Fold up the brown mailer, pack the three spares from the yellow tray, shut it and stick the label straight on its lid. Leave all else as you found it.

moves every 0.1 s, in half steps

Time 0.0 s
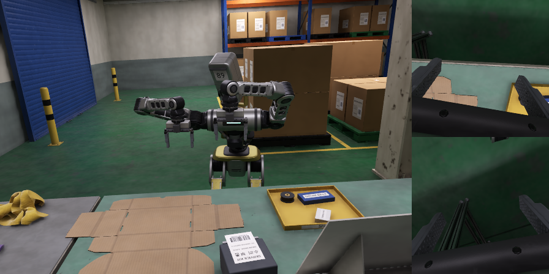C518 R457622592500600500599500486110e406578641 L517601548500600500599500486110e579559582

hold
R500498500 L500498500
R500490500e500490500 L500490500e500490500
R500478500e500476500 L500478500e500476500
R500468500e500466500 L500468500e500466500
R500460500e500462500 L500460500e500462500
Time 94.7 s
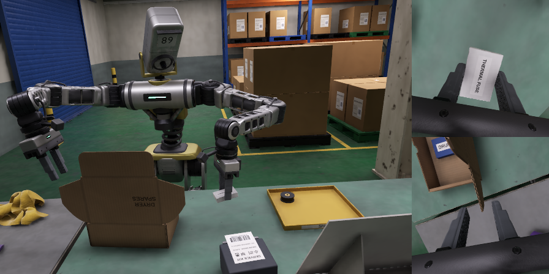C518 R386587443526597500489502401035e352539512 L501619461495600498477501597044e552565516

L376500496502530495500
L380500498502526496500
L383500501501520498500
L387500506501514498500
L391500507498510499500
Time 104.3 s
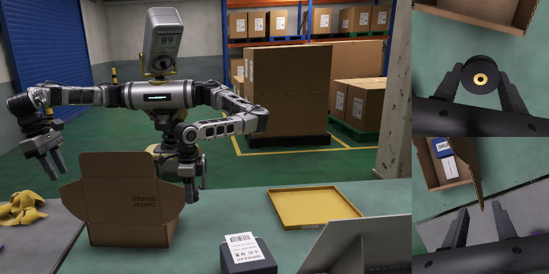C518 R386587443526597500489502401035e352539512 L475620461500600501509499600051e536568503

L389502498
L393502504
L398510506
L429542505
L466578502
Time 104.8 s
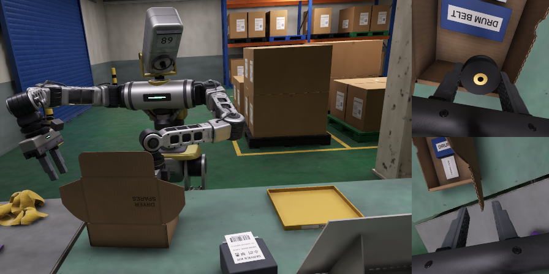C518 R386587443526597500489502401035e352539512 L450627462501600501509499600051e514571495

L491596500
L499596502
L500574500
L500548500
L500522500
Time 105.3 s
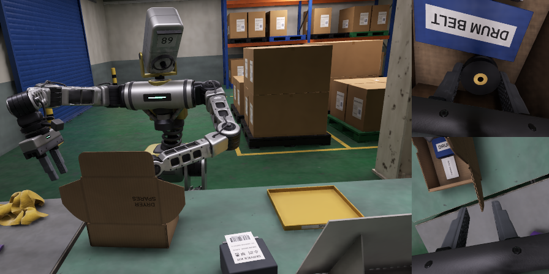C518 R386587443526597500489502401035e352539512 L449646462500600501509499600051e511580497

hold
hold
L502500501
hold
L502500501
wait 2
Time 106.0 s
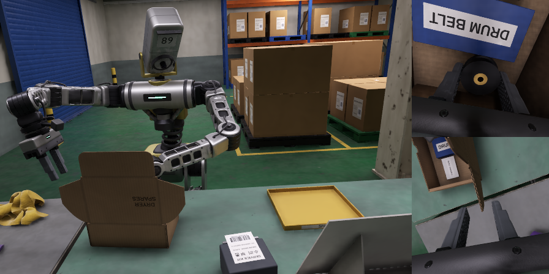C518 R386587443526597500489503401035e352539512 L450646462500600500510500600051e511581497

L502500501500500500513
hold
hold
hold
L500492500
L500456500
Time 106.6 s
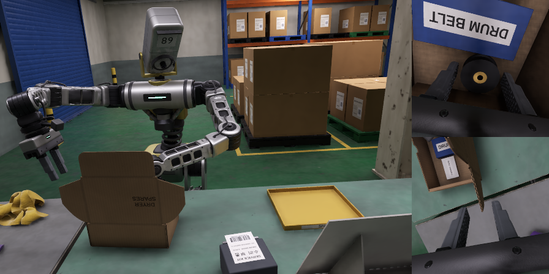C518 R386587443526597500489503401035e352539512 L450645462500600501510499600064e512580497

L501418498
L501400498
L503398497
L521400492
L542404484
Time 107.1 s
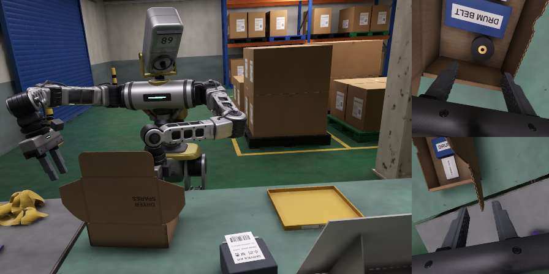C518 R386587443526597500489503401035e352539512 L453618461500600500510500600064e516569495

L558410478
L566416475500500500500
L572418473
L571418471502500501500
L561424458503500508500
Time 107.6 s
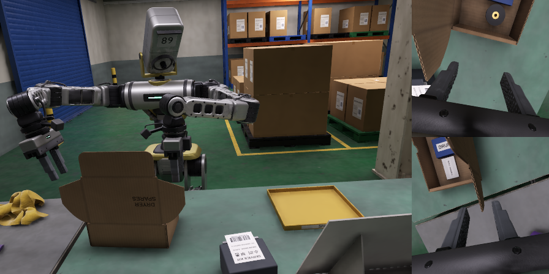C518 R386587443526597500489502401035e352539512 L471595453499600500510500600064e526557497

L545434439503500517500
L516460422505498528500
L488484411506498536500
L482498433503500528500
L490500469
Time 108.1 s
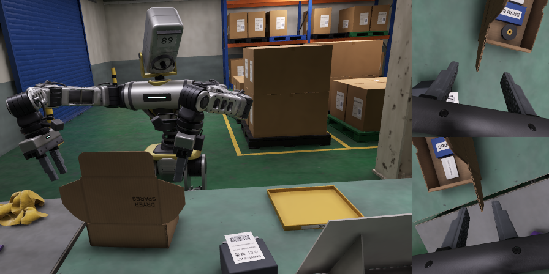C518 R386588443526597500489503401035e352539512 L473587435475597505509498600064e520553494

L498500495499500502500
hold
hold
hold
L498502499
hold
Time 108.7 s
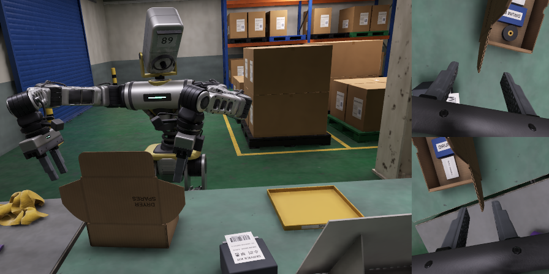C518 R386587443526597500489502401035e352539512 L473587434475597504509498600064e519553494

L498502499
hold
hold
R502504501 L497504501500500500471
R508526502500502500500 L492526503
R515550500500506500500e495514502 L488548503500498500500
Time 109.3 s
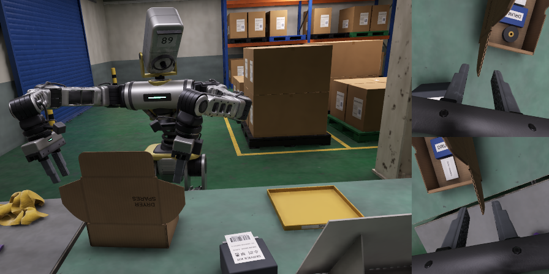C518 R387591443526597499488502401035e352540512 L472591435475597504509498600035e519554494

R519560502500508500500e496516498 L486560502
R519556502500508500500 L484556501500498500500
R510534502 L490534502
hold
R500500500 L500500500
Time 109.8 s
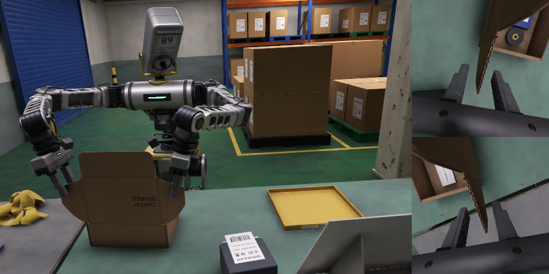C518 R390601443526597498484502401035e351543512 L469600435475597504508498600035e519559494

L500500500
R500500500500500500465 L500500500500500500465
L500500500
hold
hold
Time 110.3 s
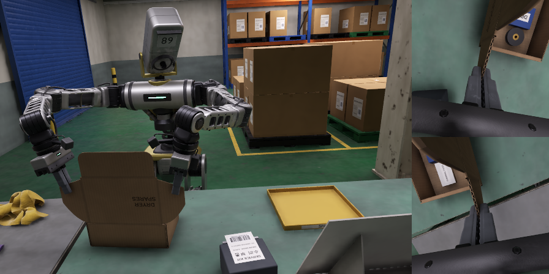C518 R390601443526597498484502401002e351543512 L469600435475597504508498600002e519560494

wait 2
R500500500500504500500 L499500502500496500500
R501500507500520500500 L500500509500480500500
R506500516499540502500 L499500517500460500500
R510500527497560501500 L496500529497438501500
R515500533495574502500 L492502536495422502500
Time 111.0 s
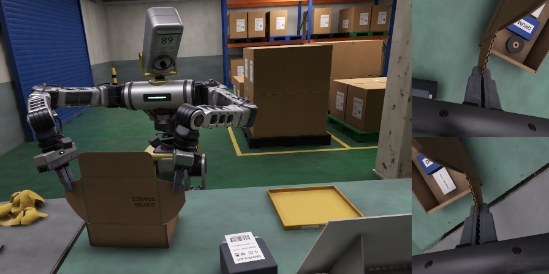C518 R391601446523597490457501410002e345541516 L469600439475597495479499598002e526561497

R522502534493582501500 L487502538493416501500
R525504531494584499500 L482502536494414504500
R530504527495584498500e509462504 L476504533494414504500
R531504523493584497500e522462495 L473504530493414506500
R534504518494582495500e533468486 L470504523493414506500
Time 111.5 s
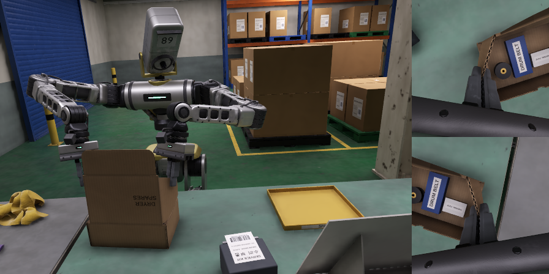C518 R398601454508595469406497467002e343532520 L464601448486595471415503553002e533564500

R534506513492578494500 L469506519492418507500
R528510515485560493500 L476510520485438509500
R519514520476540495500 L486514522476460509500
R511520525471520500500 L495518524471480506500
R506524525469506501500 L502522525468494503500
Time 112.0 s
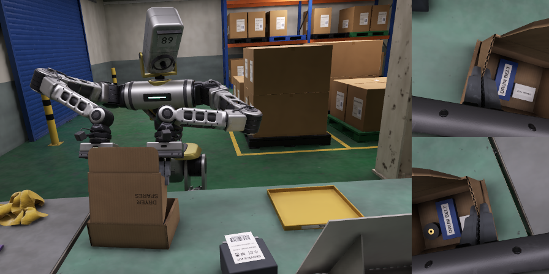C518 R404604459494587451401501514002e349527517 L459604454496587451400498505002e530568500

R502526525468500503500 L502524525466498502500
R502528525468500503500e505520489 L503526523466500502500
R501530522468502503500 L502528521466500502500
R502528519471500502500 L502526519468500503500
R503520512482500501500 L501516512482500501500
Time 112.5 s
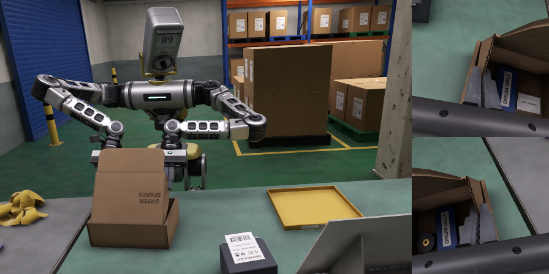C518 R405611465491566425401502514002e350534514 L460611461494566425400497506002e535576505

hold
hold
hold
R500504500503500499540
R500504500503500499540
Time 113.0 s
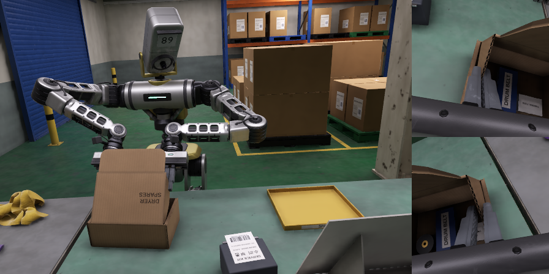C518 R405612466491565424401503514026e351536513 L460612461493565424400497506002e535577506

R500502500500500500540 L498500499500500500500
R498500499500500500539
hold
hold
R500486513500498500500
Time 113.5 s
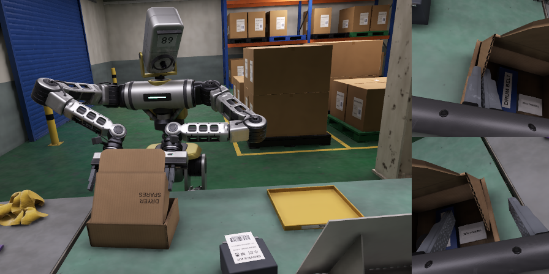C518 R405612467491565424401503514080e350536513 L459612461493565424400497506002e535577505

R501462540501496503500e489468515
R484446550508482510500e465442543
R453446540520456524500e429426588
R436454526528442530500e417428614
R442462517529442529500e439438609
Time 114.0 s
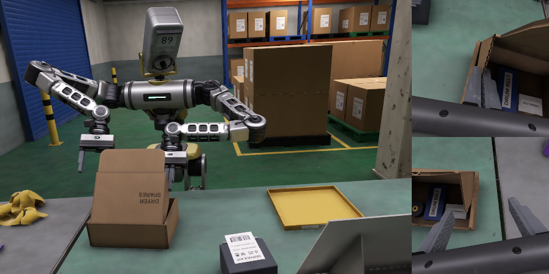C518 R395599477503575434403486480080e337521530 L459612461493565424400497506002e535577505

R449468510525446527500e468446589
R466466498523450526500
R488462483521452525500e515460525
R502460477521452525500e510490498
R518454464525446527500e509516465
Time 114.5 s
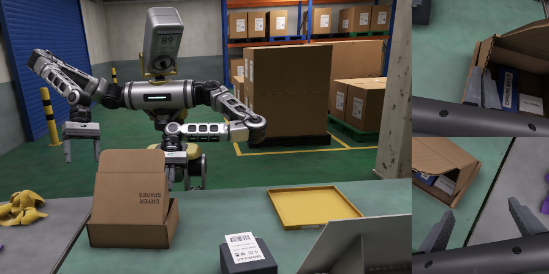C518 R390589473509589455428475435080e335511543 L460612461494565424400497506002e535577505

R539444448530438531500e531526428
R555438437531434534500e566516409
R561438438529434533500
R575452446525444527500
R590472457518460519500
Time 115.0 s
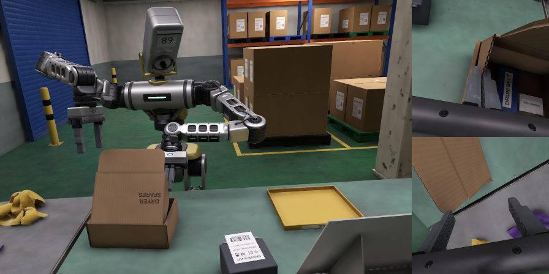C518 R407574458501599484481484403080e355514522 L459612461494565424400497506002e535577505

R603496472510476511500
R609516484
R589528499
R556532512
R525524512
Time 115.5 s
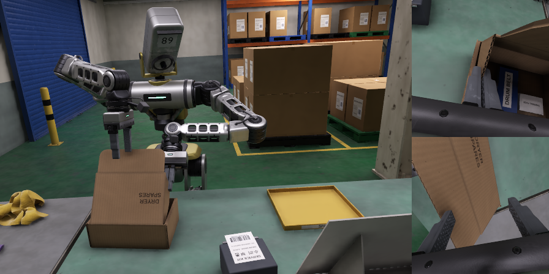C518 R429579457498599487489487402080e376517512 L459612461494565424400497506002e535577505

hold
hold
R500500500
hold
L500500500500500500511
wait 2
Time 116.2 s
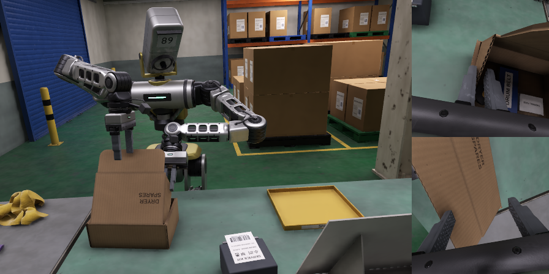C518 R430580457498599486489486402080e376517511 L460612461494565424400497506013e535577505

hold
L500492509
L504466539
L513452559506510496500
L531472547525538483500
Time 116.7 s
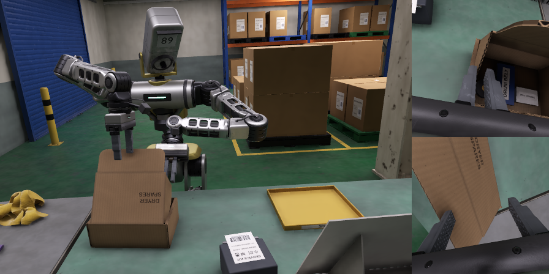C518 R430580457498599486489486402080e376517511 L461606468492566425400498509013e537575506

L548498529543560473500
L554508520548570471500
L552510517547574475500
L547512513541578483500
L536518508530580496500
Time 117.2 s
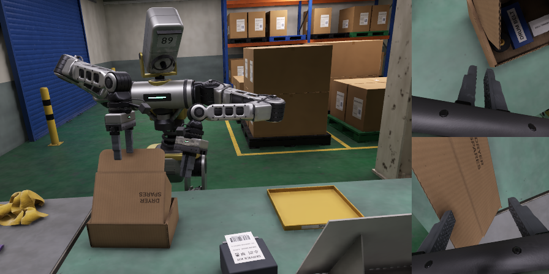C518 R430580457498599486489486402080e376517511 L474608474476592469427504568013e554562517

L515528500514578517500
L494534495500572538500
L478534490490560550500
L471532487484550559500
L464534488482546564500e488576517
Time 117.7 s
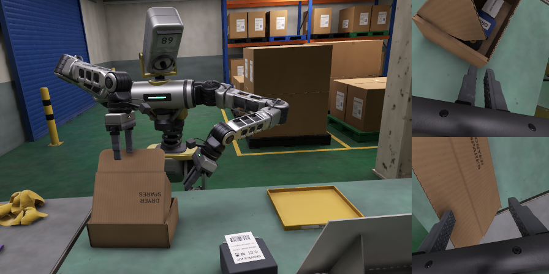C518 R430580457498599486489486402080e376517511 L472616472435576495482491598013e559569525

L457534489481546566500e464608508
R499506506500498500500e498492504 L452534495485536552500e451596497
R500514515500496500500 L445528501490518526500
R499520526 L452526504496506509500
R498526532 L474532504
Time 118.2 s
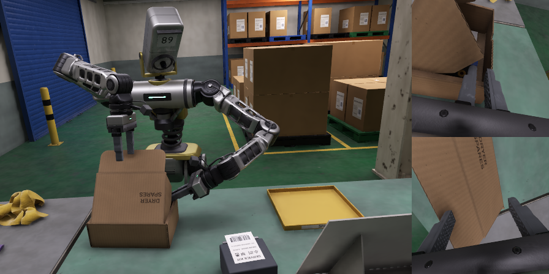C518 R430582460499599486490486401080e375516512 L459624471412547509510500600013e549588524

R501526531 L491526500
R503526528 L499518502
R504524524
R503526523
R503532523
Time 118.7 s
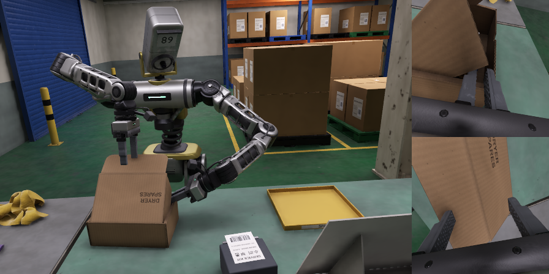C518 R430589468499599486490486402080e372516513 L458626471411545509510500600013e548590524

R503542523504498500500
R502552519506498501500
R501558512506500501500
R501556503506500501500
R498552495
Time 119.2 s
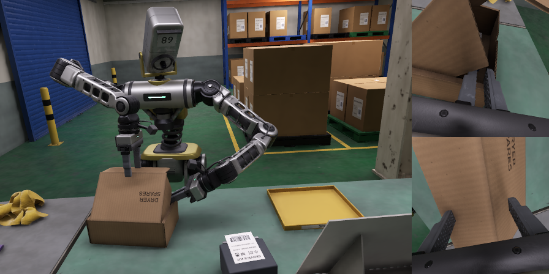C518 R431601472499599490490490401080e373521510 L458626471411545508510501600012e548590524

R498550486504498500500
R498546479505500498500
R498542471504500500500
R498544466506500501500
R498536466506500501500
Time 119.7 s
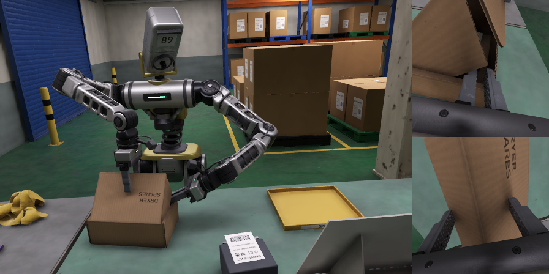C518 R430610466499600494490494401080e375529506 L458626471411545508509501600013e548590524

R497530468504500500500
R498522475504500500500 L506508501
R500510487 L508500502
L524494500
R499506497 L546492497
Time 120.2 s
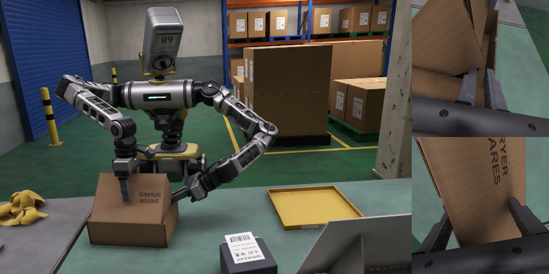C518 R430614462500600497490497401081e377534505 L459625471412546508510500600013e549589525

R497514501490500502500e501490503 L551476490
R498522505481500502500e499478506 L540452485
R498524508475500502500 L516438470
R498524508477498503500 L497446448
R498524505479498503500 L486456434
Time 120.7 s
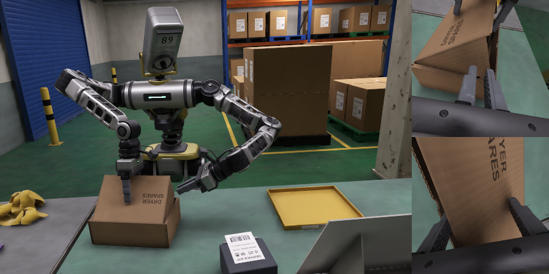C518 R430618463498598480491480402081e377529506 L467613464412546508509500600013e550584522

R498522504481500502500e506496501 L485458432
R497518501488500501500e503504499 L488470450
R497510501e501504498 L493488477
Re501504498
L500500500
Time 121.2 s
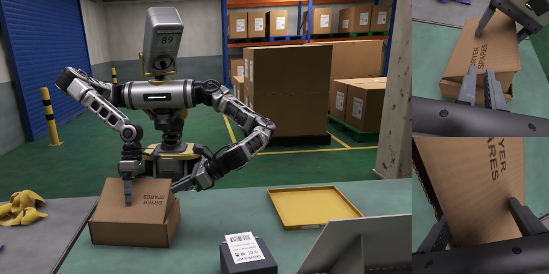C518 R430621464498595470491470405081e378528506 L465607454412547509510500600013e544582514

hold
R502506501502502501500 L487502505500502500500
R505506504506508501500 L467506515500506500500
R506510507509508500500 L452514524500508500500
R503512508509504500500 L453522527
